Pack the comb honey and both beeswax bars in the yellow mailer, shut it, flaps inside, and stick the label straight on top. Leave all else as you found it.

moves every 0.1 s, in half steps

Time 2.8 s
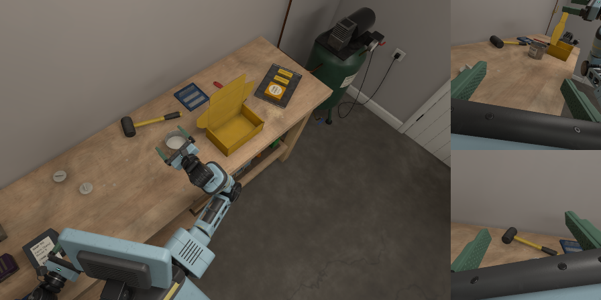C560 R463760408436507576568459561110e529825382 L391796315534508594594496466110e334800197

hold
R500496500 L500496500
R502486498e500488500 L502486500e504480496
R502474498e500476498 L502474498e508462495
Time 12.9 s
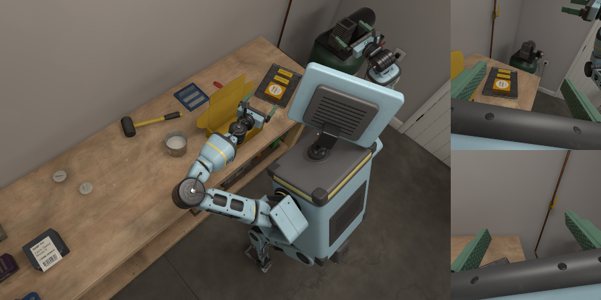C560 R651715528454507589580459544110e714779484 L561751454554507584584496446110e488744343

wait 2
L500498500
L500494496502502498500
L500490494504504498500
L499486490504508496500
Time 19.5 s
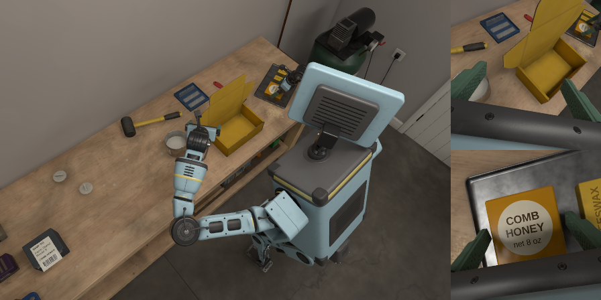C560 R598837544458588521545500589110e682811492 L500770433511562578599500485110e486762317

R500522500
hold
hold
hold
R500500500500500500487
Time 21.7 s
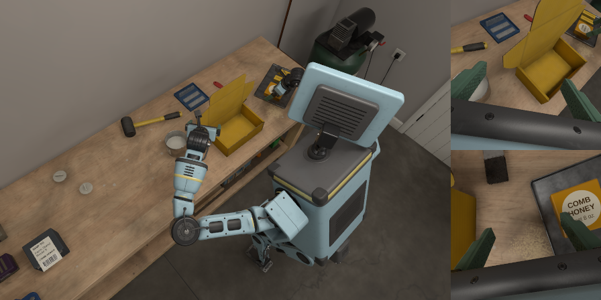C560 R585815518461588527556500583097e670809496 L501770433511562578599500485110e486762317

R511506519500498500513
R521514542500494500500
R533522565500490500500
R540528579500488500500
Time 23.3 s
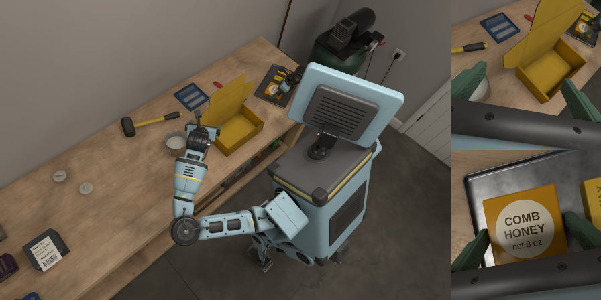C560 R597838543458588521545500589110e683811492 L500770433511561578599500486110e486762317

R500500500500500500486
hold
hold
hold
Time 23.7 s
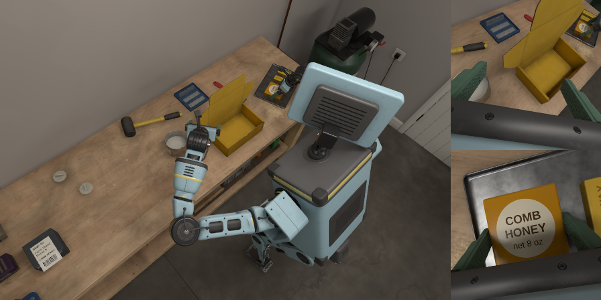C560 R597838543458588521545500589100e683811492 L500770433512561578599500485110e486762317

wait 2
R500492500
R500482500
R500464500
R498448496
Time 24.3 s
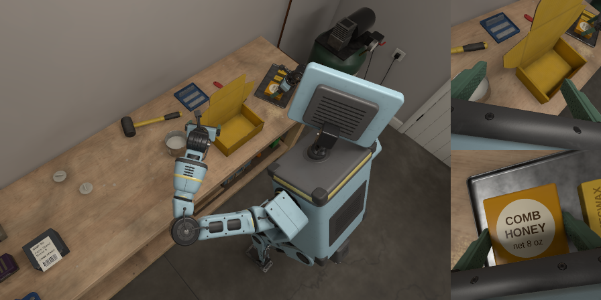C560 R597835543459589521545500589100e683809493 L500770433512562578599500485110e486762317

R490434477502504502500
R478428454502506502500e481492509
R464436429500510500500
R453448410498512500500
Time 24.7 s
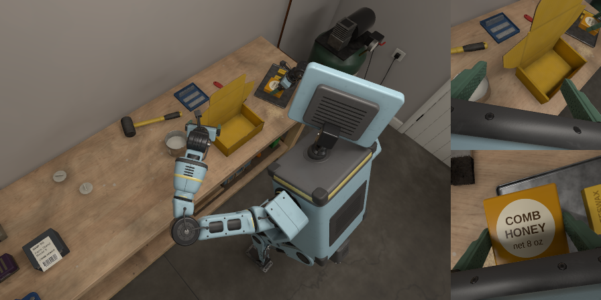C560 R593821534459588523549500587100e679807495 L501770433511561578599500486110e486762317

R450456402500514500500
R446458401500514500500e443494513
R438468403498512500500e434480519
R427478406498512500500e430462522
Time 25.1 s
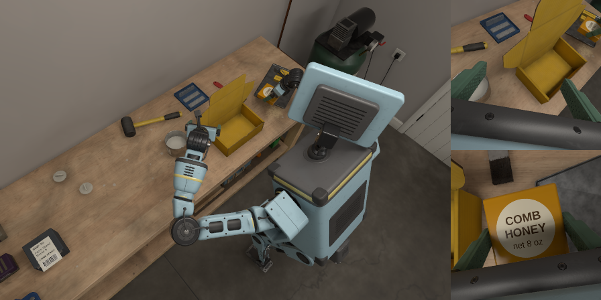C560 R581813513462588528558500581100e667806498 L501770433511562578599500485110e486762317

R419490411500514500500e424452522
R414496417500514500500e413452515
R414502419498514500500e407452509
R412500419500514502500e402450500
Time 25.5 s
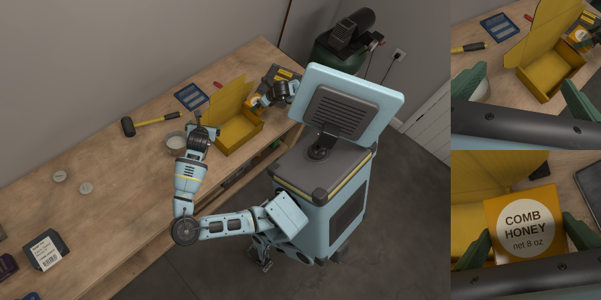C560 R563812495465588531566500575100e649796501 L500770433511562578599500486110e486762317

R414500421500512502500e398454490
R420500425500512500500e401456482
R437500441500510500500e419468479
R455498458500506502500e445476482
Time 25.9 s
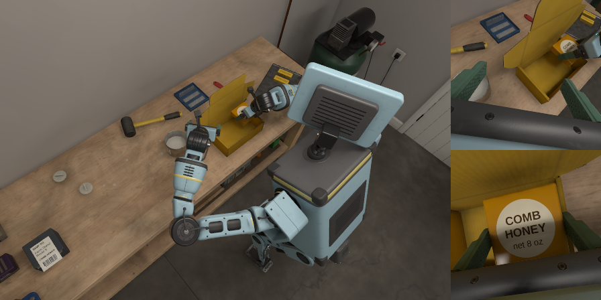C560 R546813480468588535573499569100e628787498 L500770433511562578599500486110e486762317

R478500478e475486490
hold
hold
R502498500500500500500
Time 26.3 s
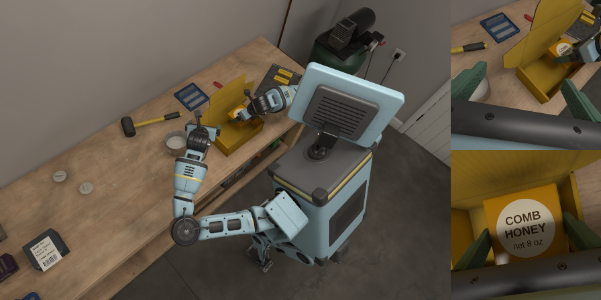C560 R544813477468588535573500568100e625785497 L501770433512562578599500485110e486762317

R500502500
R498522506
R495546512
R495570514
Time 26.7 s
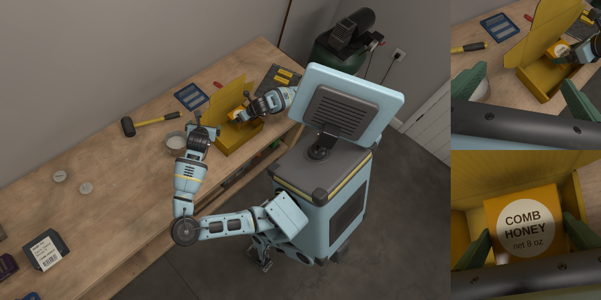C560 R543818478468588535574500568100e626788497 L500770433512561578599500486110e486762317

R495582512
R497576508
R500562502
R500548500
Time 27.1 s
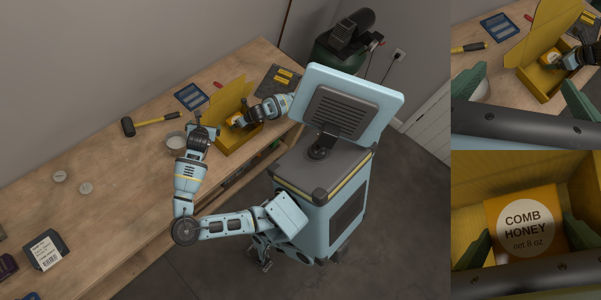C560 R542834480468588535573500568100e628796496 L500770433511562578599500486110e486762317

R500536500
R500518500
hold
hold
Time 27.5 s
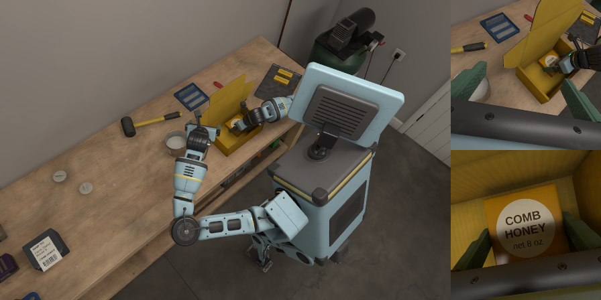C560 R542839480468588534573500568100e629798495 L500770433511561578599500486110e486762317

R500500500500500500510
hold
hold
hold
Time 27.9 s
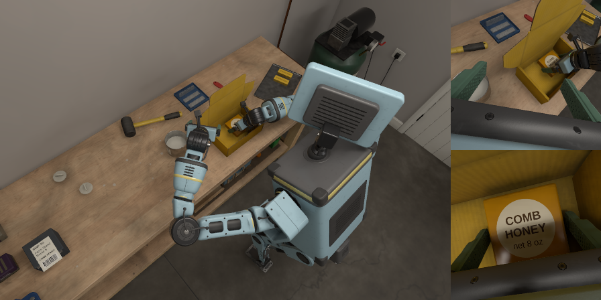C560 R542839480468588534573500568110e629798495 L500770433512561578599500485110e486762317

R502488498
R504466496
R507436493
R509410489
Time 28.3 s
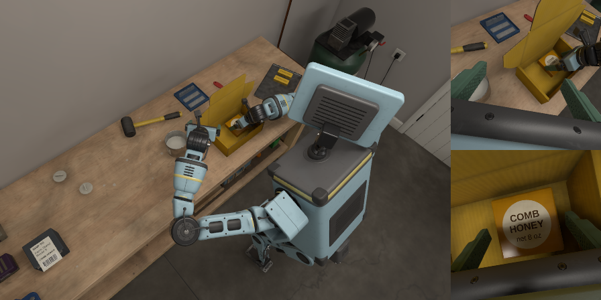C560 R543829479468588535573500568110e628795496 L500770433512562578599500485110e486762317

R524400498500506500500e499446514
R551410514502514500500e522436524
R575436540504522500500e554432530
R589468563504530500500e576440530
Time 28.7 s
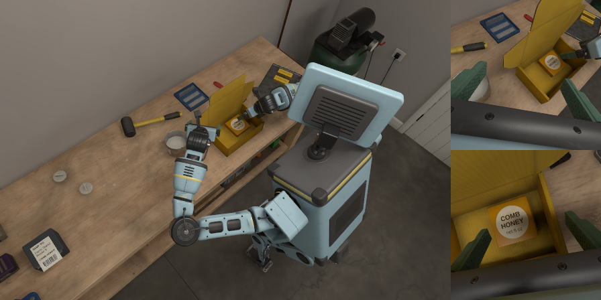C560 R555812484472587540581499558110e633783500 L500770433512561578599500485110e486762317

R590492583504536500500e584466525
R581506597504536498500e579492516
R570506604506534498500e575500512
R566508608506534500500e570500508
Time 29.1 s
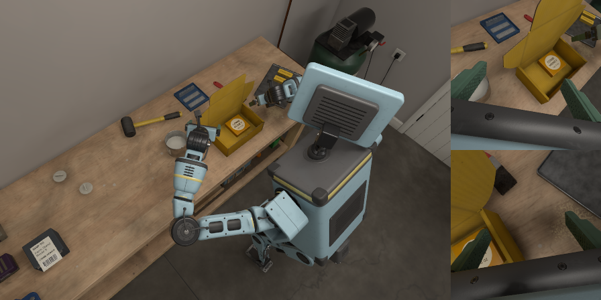C560 R572813505484586549594498535110e651778504 L500770433512562578599500485110e486762317

R564508607506536500500
R564506607506536500500
R564508607506534500500
R566508608506534500500
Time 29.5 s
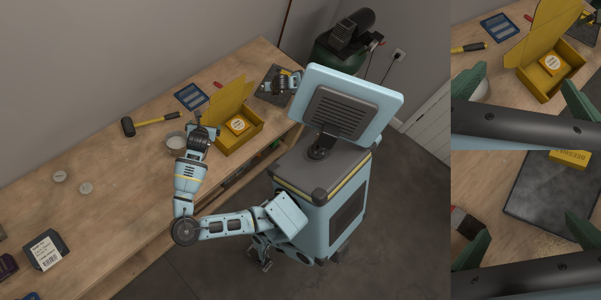C560 R586815528497583555599498510110e663779505 L500770433511561578599500485110e486762317

R566508606506534500500
R566506606506534500500e530496496
R564506603506534500500e520494498
R564506603506536500500e512496499
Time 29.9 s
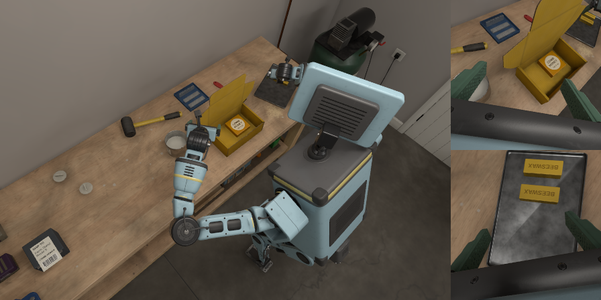C560 R600816551511581557599498484110e669778504 L500770433511561578599500486110e486762317

R564510601506534500500
R562506601506534500500
R553506587506528500500
R539504563504520500500
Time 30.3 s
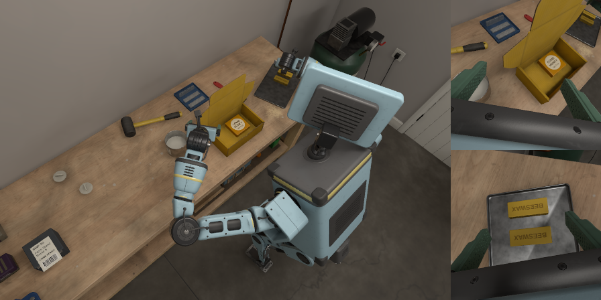C560 R613818571524579556592499462110e668779504 L500770433511561578599500486110e486762317

R523502538504512500500
R509500515502506500500
R502500502
hold
hold
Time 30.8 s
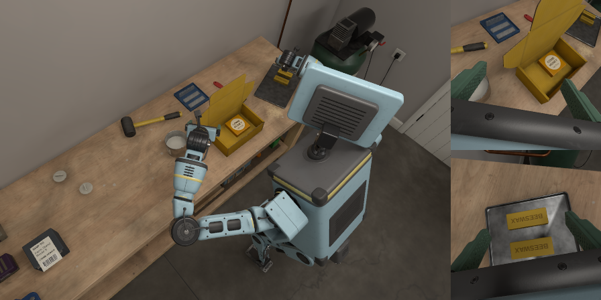C560 R615818574526579556591500458110e667779504 L500770433511561578599500485110e486762317

R503518512
R508536525500502500500
R512554531500504500500
R510560531500504500500
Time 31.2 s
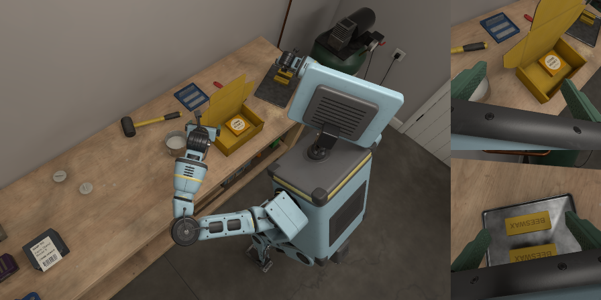C560 R617825578527579555590500456110e665782504 L500770433511562578599500485110e486762317

R506558521
R505552510500502500500
R502544504
R500538500
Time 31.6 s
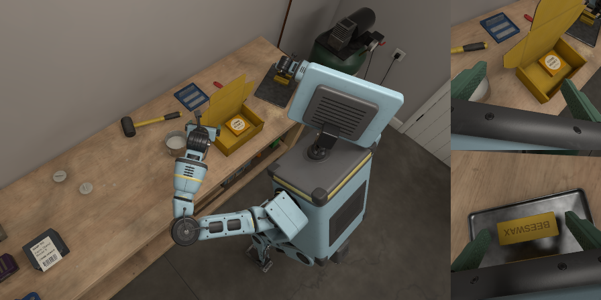C560 R618836582528579555589500455110e663786504 L500770433511562578599500486110e486762317

R500524500
hold
hold
hold
R500500500500500500476
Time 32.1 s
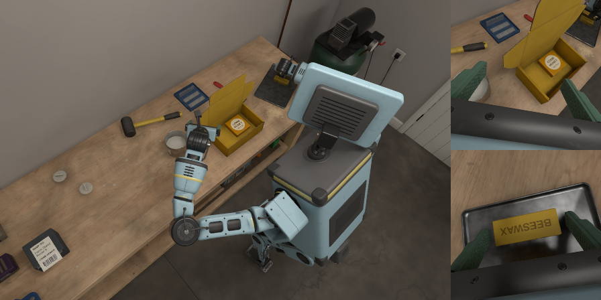C560 R618839582528579555589500455110e662787504 L500770433511561578599500485110e486762317

hold
hold
hold
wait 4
R500496500
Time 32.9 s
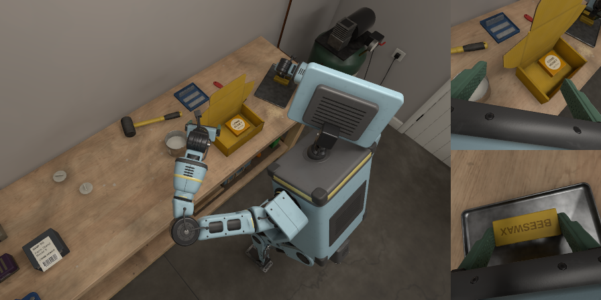C560 R618839582528579555589500455089e662787504 L500770433512562578599500485110e486762317

R500490500
R500476500
R500458498
R489442485500490500500
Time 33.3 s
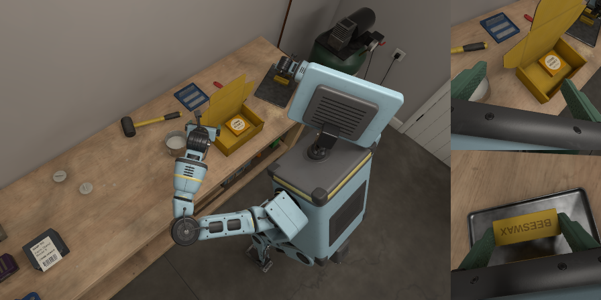C560 R618834581528579555589500455089e663786504 L500770433512562578599500485110e486762317

R471436460500474500500e540470499
R455444432500458500500e554472496
R445462413500446500500
R437476405500440500500
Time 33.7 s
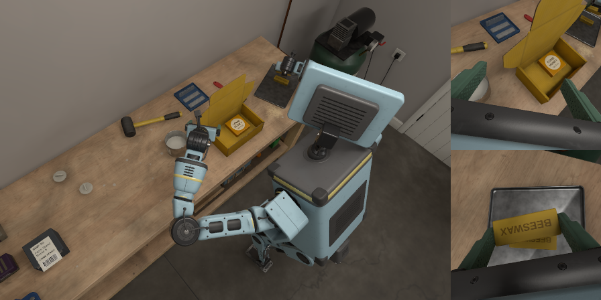C560 R609823568511579561598500482089e673780503 L500770433512561578599500485110e486762317

R434478400500438500500
R432478398500438500500
R434478396498438500500
R434478396498438500500e516488497
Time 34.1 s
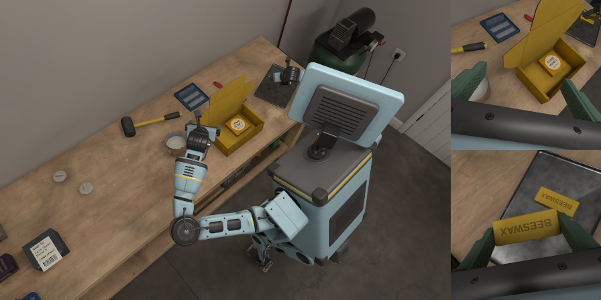C560 R595818547484579560596500527089e680780502 L500770433512561578599500485110e486762317

R434476396500438500500e508486499
R434478394500438500500e500492500
R430480394498438502500e488496503
R428488396498438500500e479498506
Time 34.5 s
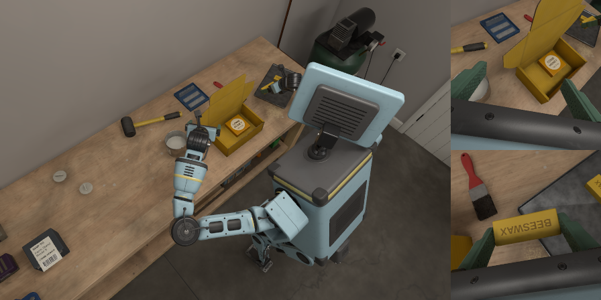C560 R581813524459579546575500567089e680778502 L501770433512562578599500485110e486762317

R426490400500438500500e467500507
R420494401500438502500e457502509
R419500403498440502500e447506508
R419502403498440500500e437506507
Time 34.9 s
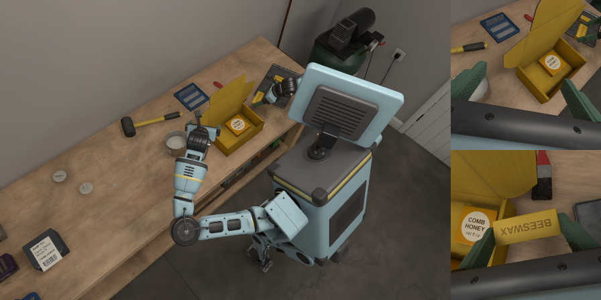C560 R564812503443579523538500593089e671778504 L501770433511562578599500486110e486762317

R419502405500440500500e433506507
R419504403500438500500e425508504
R421502403500438500500e420508500
R421498403500440502500e412506493
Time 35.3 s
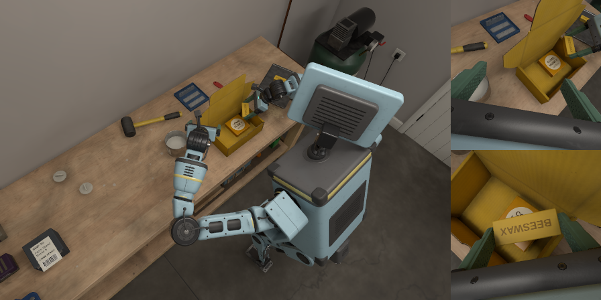C560 R547812483439579496493500600089e655779505 L500770433511562578599500486110e486762317

R423502404500440502500
R427502404500440502500
R427502404500438500500
R436502417500446500500
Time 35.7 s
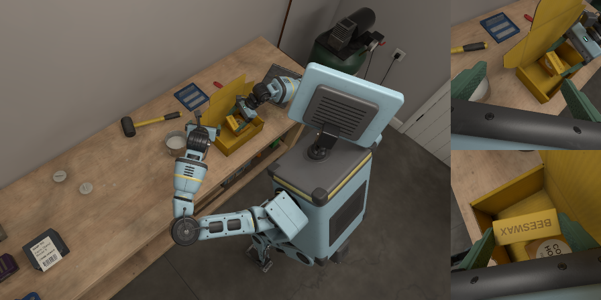C560 R531813462447579469450500586089e633782500 L500770433511562578599500486110e486762317

R451500434500458502500
R471500460500474502500
R487500483
R498500498500498500500
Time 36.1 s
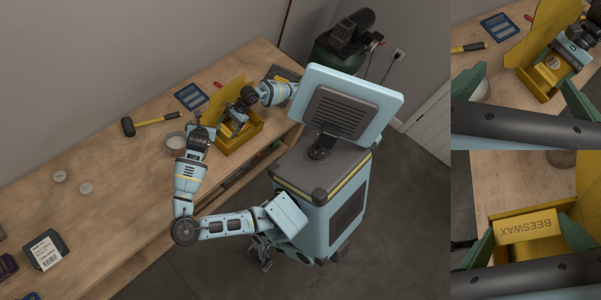C560 R524813452455579458433500574089e622783496 L500770433511562578599500486110e486762317

hold
hold
R500500500
R500504500
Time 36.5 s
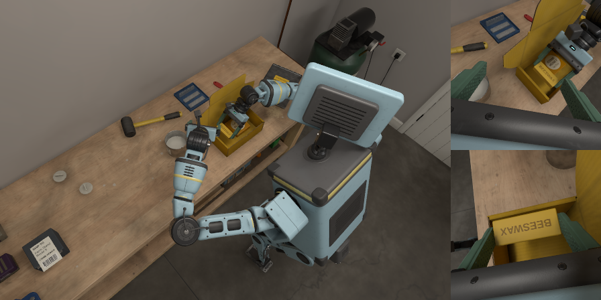C560 R524813452455579458433500574089e622783496 L500770433512561578599500485110e486762317

R496524506
R491548511
R489572511
R491582509
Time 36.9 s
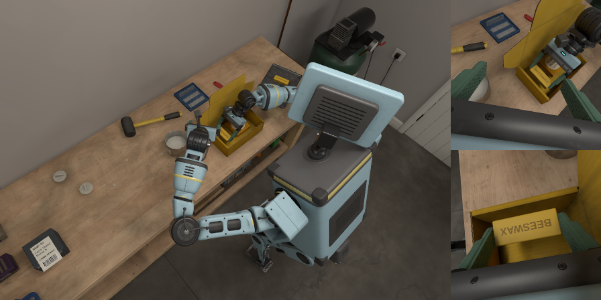C560 R522825454455579458432500574089e622788495 L500770433511562578599500486110e486762317

R496578506
R498564504
R500548500
R500536500
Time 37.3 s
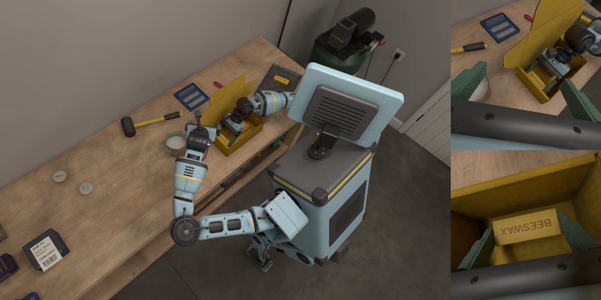C560 R522838455455579458432500574089e622795493 L500770433511562578599500486110e486762317

R500520500
hold
hold
R500500500500500500513
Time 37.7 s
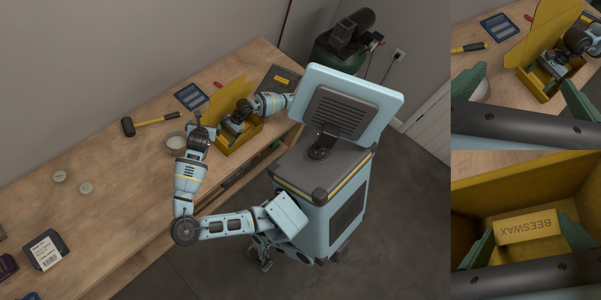C560 R522839455455579458432500574089e622797493 L500770433511561578599500485110e486762317

hold
hold
hold
R500496498
R502476498e500480506
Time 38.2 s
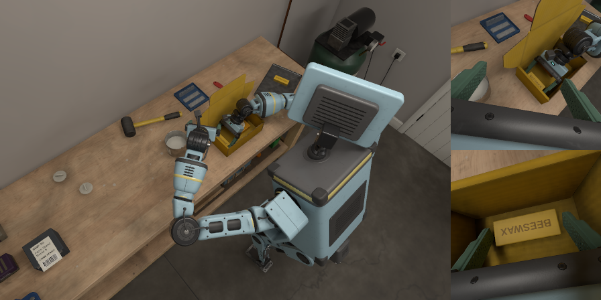C560 R522839455455579458432500574102e622797493 L500770433512562578599500485110e486762317

R504448496
R506416494
R510396497500502500500
R529398516500518500500
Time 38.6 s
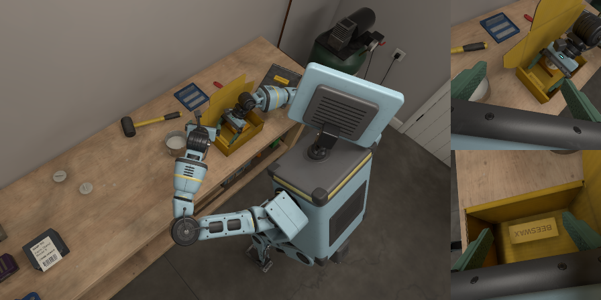C560 R523823454454579459433500574102e623788495 L500770433512561578599500485110e486762317

R549422536500536500500
R564456553500548500500
R569482564500556500500
R573496568500560500500
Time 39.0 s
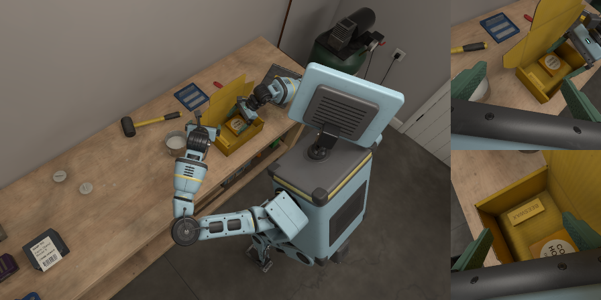C560 R535812464443579476461499592102e639780502 L501770433512561578599500485110e486762317

R575500570498560498500
R575500570498560498500
R572500572500560500500e576488506
R570502576500560500500e570488504
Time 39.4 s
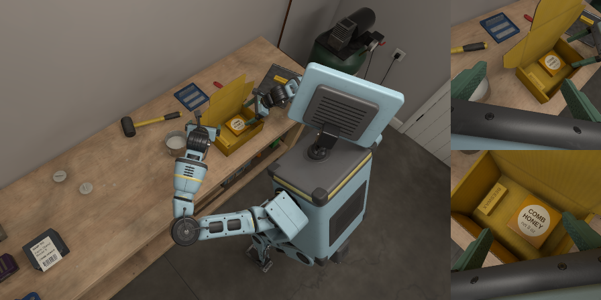C560 R552812479438578503505500600102e657778505 L500770433512561578599500485110e486762317

R568502582500560498500
R561506585500560498500
R557504587500560500500
R557508589498560500500
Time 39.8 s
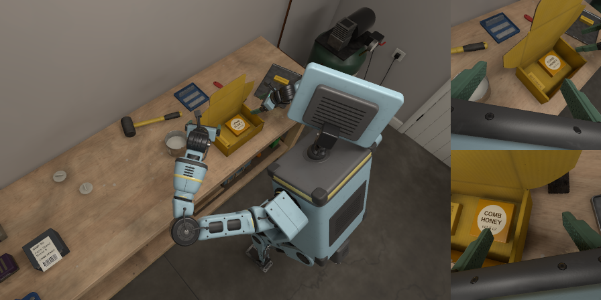C560 R565812497446579529548500588102e668778504 L500770433512561578599500485110e486762317

R555508593500560500500e524496496
R555508593500560498500e518494497
R555508591500560498500e512498499
R557510589500560498500e508502499
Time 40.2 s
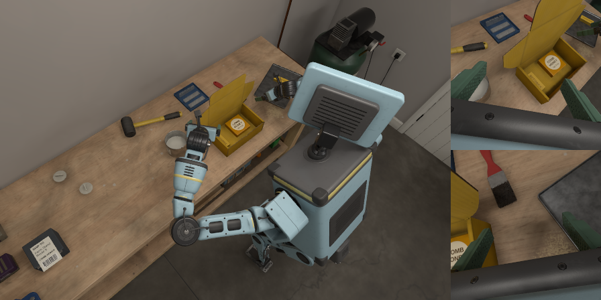C560 R577814517464579550581500559102e673778504 L500770433512562578599500485110e486762317

R557508589500560500500e504500500
R557508587500560500500
R557510585500560498500
R555504585502558500500
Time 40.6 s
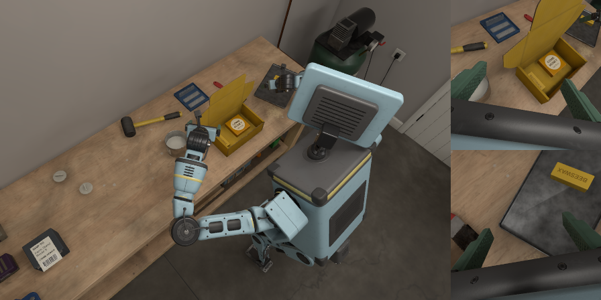C560 R590816536489579560598500517102e672778504 L501770433511561578599500486110e486762317

R557510585500558500500
R558510583500560500500
R556508579500558500500
R547506564500548498500
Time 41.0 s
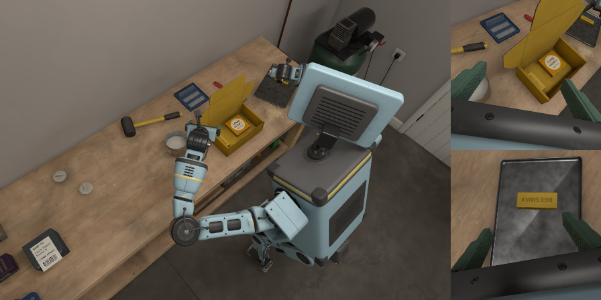C560 R602818554516579559597500474102e668779504 L500770433511562578599500486110e486762317

R534504547500536498500e476492502
R518502526500520500500e486492501
hold
R500502500
